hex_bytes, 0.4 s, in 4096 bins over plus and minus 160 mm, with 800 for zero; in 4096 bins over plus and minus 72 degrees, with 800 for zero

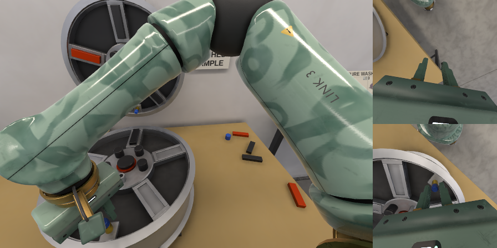R -172 333 131, 1 100 0, -52 0 -85, 23. L -503 260 -77, 0 100 -1, -67 0 -74, 35. Base. Head -32 34. Camera 528, 0 56 83, 100 0 0

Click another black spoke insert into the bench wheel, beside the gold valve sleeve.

801809751800800800CA9800800800800800800AEE800800800800800
